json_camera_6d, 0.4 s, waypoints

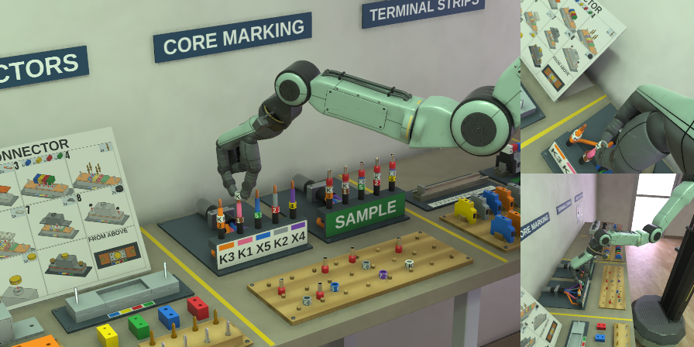R -41 31 1707, -1 94 34, -78 -22 59, 0, tips 19 43 148, 21 71 150, 8 54 76, -13 51 68. Base. Camera 804, -3 -93 -37
{"arm": {"position": [-0.041, 0.031, 1.707], "rotation": [-0.625, 0.259, -0.736, -0.781, -0.218, 0.586], "gripper": 0.000, "thumb": [0.019, 0.043, 0.148], "index": [0.021, 0.071, 0.150], "middle": [0.008, 0.054, 0.076], "ring": [-0.013, 0.051, 0.068]}, "base": [0.000, 0.000, 0.000]}

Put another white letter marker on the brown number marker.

{"arm": {"position": [-0.039, 0.067, 1.720], "rotation": [-0.622, 0.266, -0.737, -0.783, -0.252, 0.569], "gripper": 0.000, "thumb": [0.022, 0.057, 0.144], "index": [0.023, 0.057, 0.145], "middle": [0.008, 0.054, 0.076], "ring": [-0.013, 0.050, 0.068]}, "base": [0.000, 0.000, -0.001]}
